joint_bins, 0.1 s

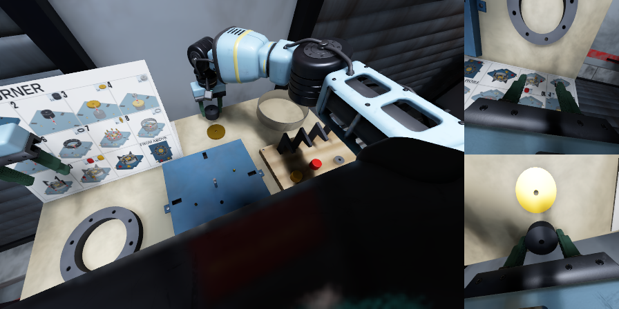R joints 117 11 -101 49 -83 80 -141, 658 -128 16, -1 1 -100, 3 100 1, 58. L joints 126 60 -91 111 96 -95 51, 476 304 134, 0 1 -100, 0 100 1, 60. Torso joints 385. Base. Head -22 58. Camera 187 -26 447, 49 -20 -85, -37 -93 0

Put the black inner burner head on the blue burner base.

132 136 128 152 127 129 144 110 128 128 128 128 128 128 128 139 128 128 128 128 128 128
